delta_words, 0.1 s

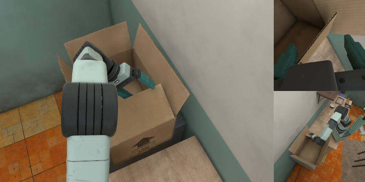R -13 733 444, 68 72 -12, 73 -68 8, 94. Camera 1910, -3 85 52, 100 3 0

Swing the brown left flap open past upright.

R right 16 up 38 near 31 tipaway 4 ccw 4 tipleft 3
